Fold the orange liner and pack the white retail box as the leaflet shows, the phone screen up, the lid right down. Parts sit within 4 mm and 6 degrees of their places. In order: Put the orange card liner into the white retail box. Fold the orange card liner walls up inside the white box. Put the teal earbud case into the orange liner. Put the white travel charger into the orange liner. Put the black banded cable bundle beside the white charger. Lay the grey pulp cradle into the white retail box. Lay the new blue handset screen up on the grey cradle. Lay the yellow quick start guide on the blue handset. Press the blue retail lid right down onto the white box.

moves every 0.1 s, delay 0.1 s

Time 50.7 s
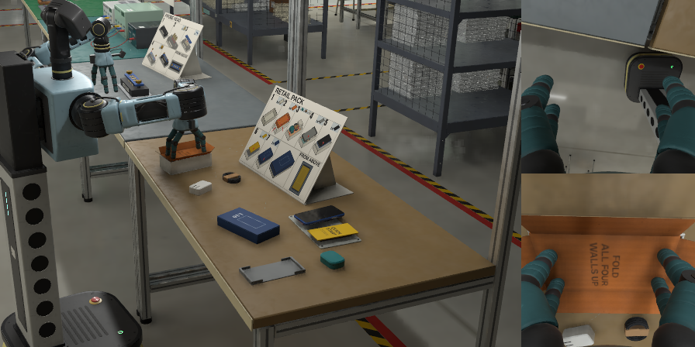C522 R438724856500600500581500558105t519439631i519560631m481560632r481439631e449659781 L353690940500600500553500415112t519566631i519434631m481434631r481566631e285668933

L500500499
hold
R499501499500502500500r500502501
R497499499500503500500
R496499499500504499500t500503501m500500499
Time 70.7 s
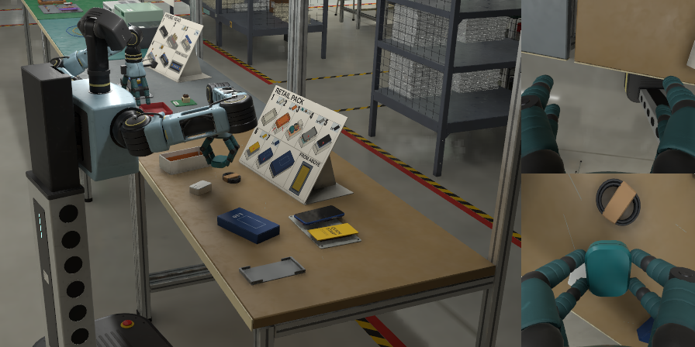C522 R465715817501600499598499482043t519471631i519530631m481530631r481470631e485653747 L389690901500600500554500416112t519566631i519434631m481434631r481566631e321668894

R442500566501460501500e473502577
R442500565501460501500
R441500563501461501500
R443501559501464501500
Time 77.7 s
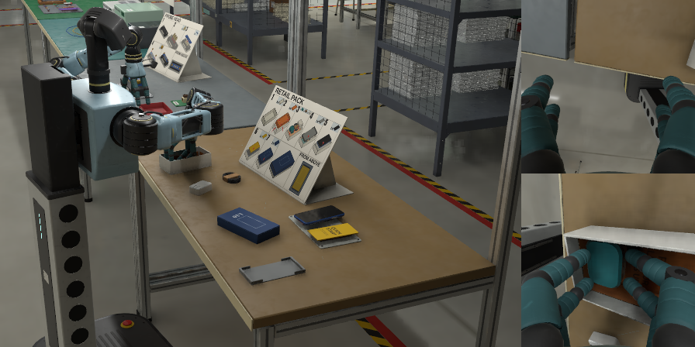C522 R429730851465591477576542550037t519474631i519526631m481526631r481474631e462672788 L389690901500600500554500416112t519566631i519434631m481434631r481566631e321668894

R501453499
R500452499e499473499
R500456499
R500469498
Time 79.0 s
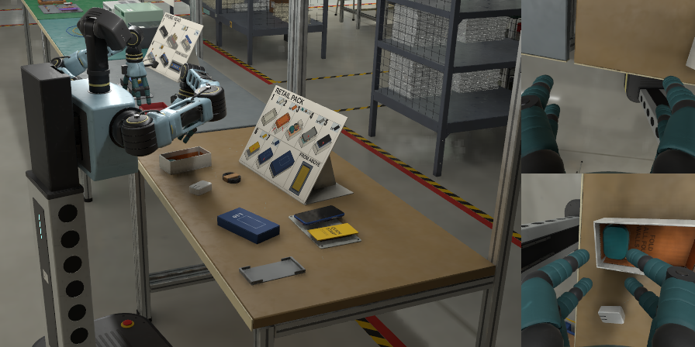C522 R431710851474595483580531552038t519473631i519527631m481527631r481473631e463660786 L391690901500600500553500415112t519566631i519434631m481434631r481566631e322668896

B502524439
B502527433
B502528432
B502526437
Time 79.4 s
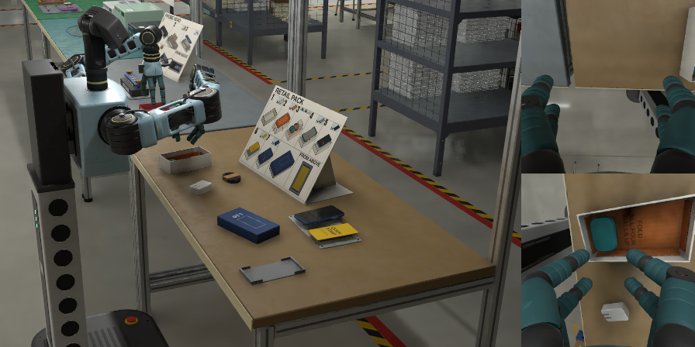C522 R439710849471595488588531535038t519473631i519527631m481527631r481473631e458660777 L409690906500600500536500407112t519566631i519434631m481434631r481566631e344668915

B502521447
B501515462
B501508479
hold
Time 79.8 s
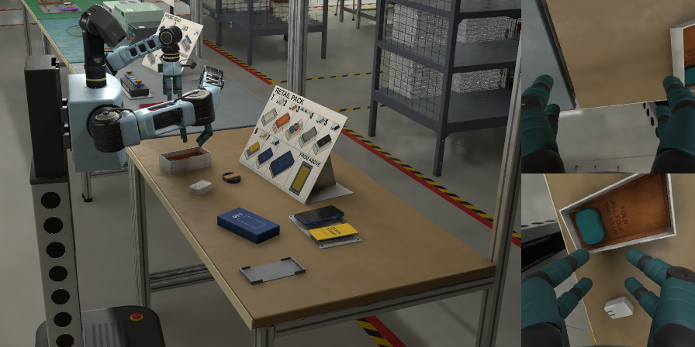C522 R445710846470595492592531523038t519473631i519527631m481527631r481473631e455660773 L423690907500600500523500403112t519566631i519434631m481434631r481566631e356668923

hold
hold
hold
R500500497500501499500t500499500i500501500m500501500r500498500
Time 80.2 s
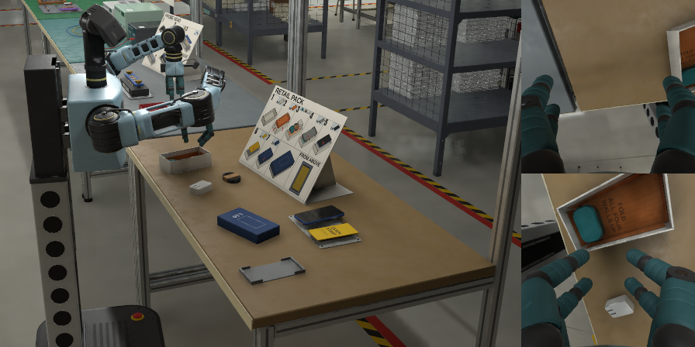C522 R445710846470595493592531522038t519473631i519527631m481527631r481473631e455660773 L424690906500600500522500402112t519566631i519434631m481434631r481566631e358668923

R503502484499509497500t500498500i500502500m500502500
R506504468499518493500t500495500i500505500m500505500r500495500
R508507452498527490500t500496500m500504500
R510508442498533489500t500495500i500506500m500505500r500494500
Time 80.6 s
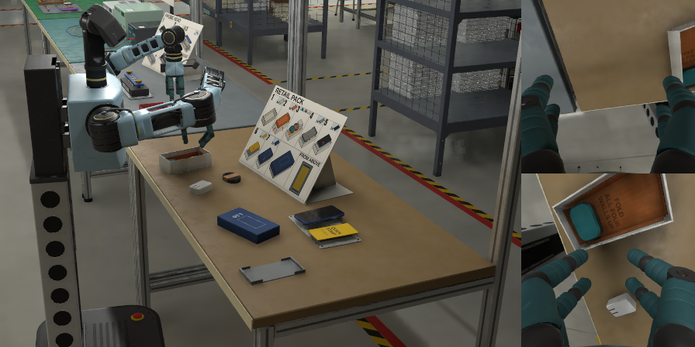C522 R446710843472596494595529516042t519471631i519529631m481529631r481471631e457660769 L424690907500600500522500402112t519566631i519434631m481434631r481566631e358668923

R511509437497536488500m500504500e514487431
R511509435497538488500t500495500i500506500m500506500r500494500e508485432
R511510436497538487500r500496500e502484436
R511512438497537487500t500496500i500504500m500504500r500496500e498488440
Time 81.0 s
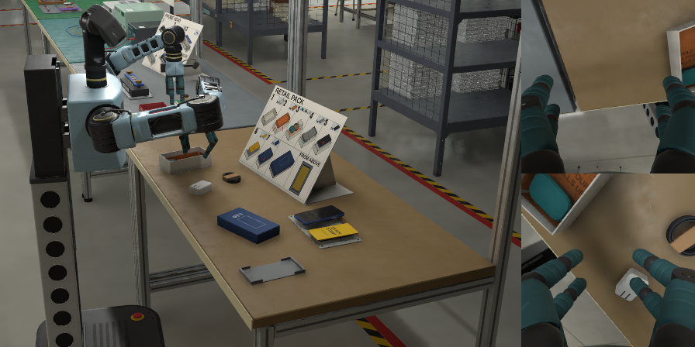C522 R450713825484599501597516480053t519465631i519534631m481534631r481465631e462656748 L424690907500600500522500402112t519566631i519434631m481434631r481566631e357668923

R509518446497533489500m500503500e496493453
R507525456497527492500
R504531470498517495500
R502532482498509497500
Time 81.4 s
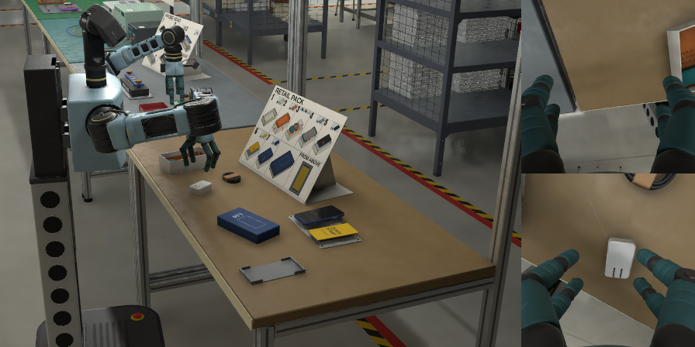C522 R454720806498600501582503443060t519462631i519538631m481538631r481462631e461654729 L424690907500600500522500402112t519566631i519434631m481434631r481566631e357668923

R500524491
hold
hold
hold
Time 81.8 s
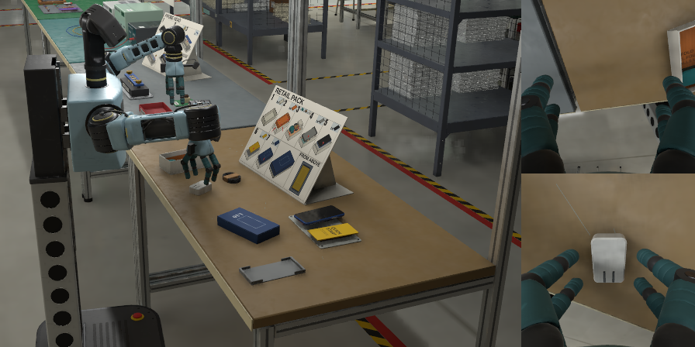C522 R454727803500600500579500439061t519462631i519538631m481539631r481462631e462656729 L424690907500600500522500402112t519566631i519434631m481434631r481566631e357668923

hold
R500501499
R500503499
R500505498
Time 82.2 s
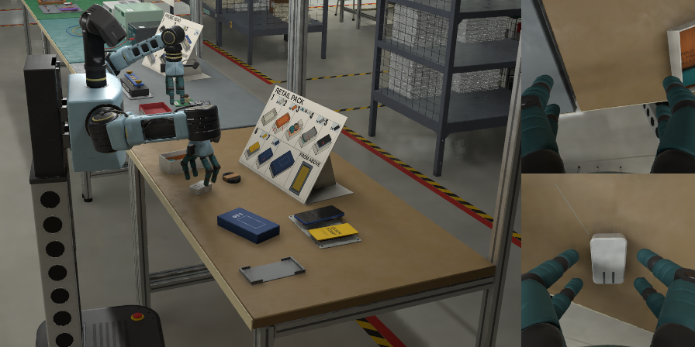C522 R454727803500600500580500439061t519462631i519538631m481539631r481462631e462657729 L424690907500600500522500402112t519566631i519434631m481434631r481566631e357668923

R499506498
R499507498
R499507498
R499508498
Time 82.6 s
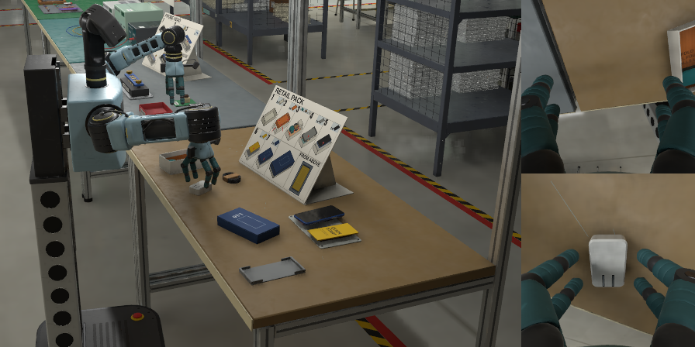C522 R454729803500600500580500439061t519462631i519538631m481539631r481462631e462657729 L424690907500600500522500402112t519566631i519434631m481434631r481566631e357668923

R499508499
R499508499
R499507499
R500507499
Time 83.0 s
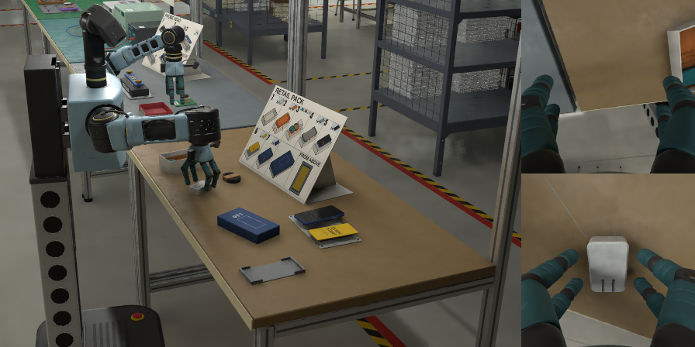C522 R454732803500600500580500439061t519462631i519538631m481539631r481462631e462659729 L424690907500600500522500402112t519566631i519434631m481434631r481566631e357668923

R500506499
hold
hold
hold
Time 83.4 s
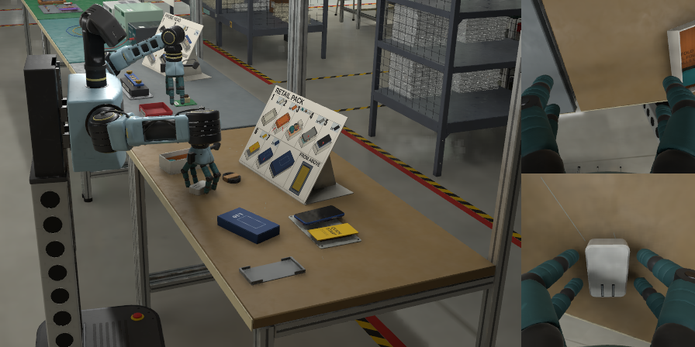C522 R454734803500600500580500439061t519462631i519538631m481539631r481462631e462660729 L424690907500600500522500402112t519566631i519434631m481434631r481566631e357668923

hold
Rt500507500i500493500m500493500r500507500
Rt500512500i500488500m500488500r500512500
Rt500512500i500488500m500488500r500512500
Rt500502500i500497500m500497500r500503500
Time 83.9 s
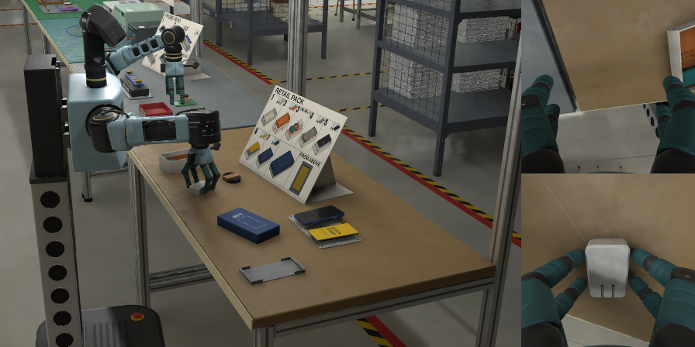C522 R454734803500600500580500439042t519471631i519529631m481530631r481471631e462660729 L424690907500600500522500402112t519566631i519434631m481434631r481566631e357668923

Rt500503499i500493499m500494499r500506499
Rt500507498i500488497m500489497r500511497
Rt500508498i500487497m500487497r500513497
Rm500489497
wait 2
R499484500
R499468502e497483500
R497454510500497500500
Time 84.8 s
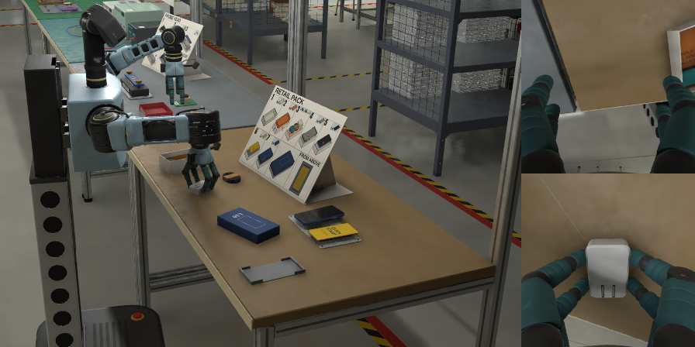C522 R454733803500600500580500439039t519472631i519528631m481528631r481472631e462660729 L424690907500600500522500402112t519566631i519434631m481434631r481566631e357668923

R494450520500491500500
R490458536500478500500
R487470550500465500500
R483483563500455500500
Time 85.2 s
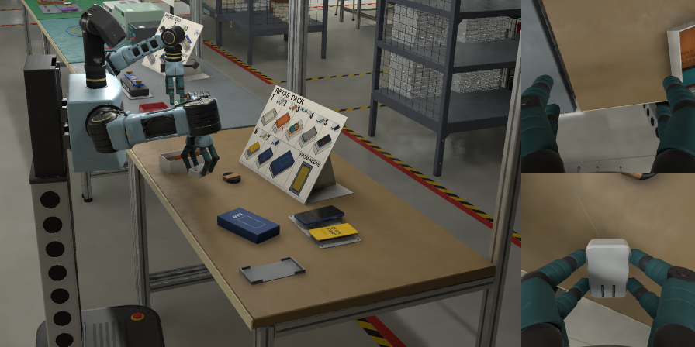C522 R453719808500600500584500446039t519472631i519528631m481528630r481472631e462653733 L424690907500600500522500402112t519566631i519434631m481434631r481566631e358668923

R481491572500451500500e494503573
R479497577501449500500e487505579
R479499579501448500500
R479500579502448500500
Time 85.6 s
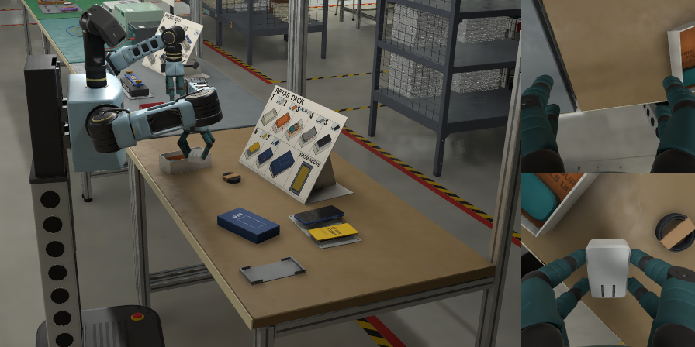C522 R449715829499600499600501492039t519472631i519528631m481528630r481472631e461653754 L424690907500600500522500402112t519566631i519434631m481434631r481566631e358668923

R480501575502451499500
R483507560502461499500
R488513542502472499500
R493513523502484499500
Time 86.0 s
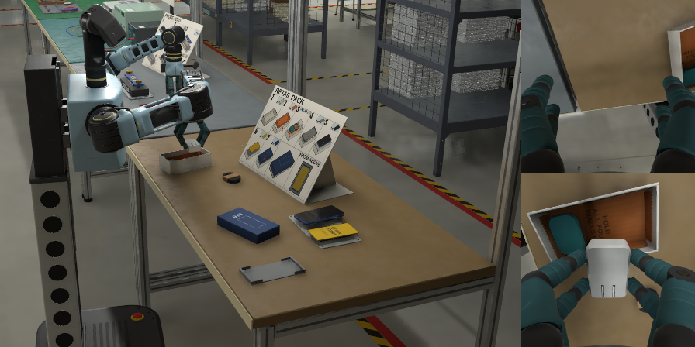C522 R442716855499600499588501547039t519472631i519528631m481528630r481472631e450658780 L424690907500600500522500402112t519566631i519434631m481434631r481566631e358668923

hold
hold
hold
hold
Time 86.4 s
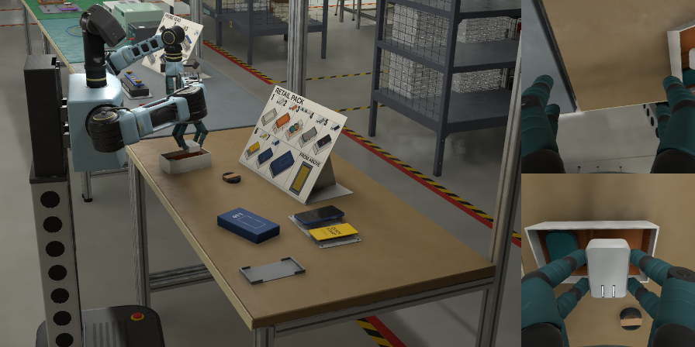C522 R441719859500600500583500555039t519472631i519528631m481528630r481472631e449660782 L424690907500600500522500402112t519566631i519434631m481434631r481566631e358668923

hold
R499510499
R498521500501499500500
R498531500
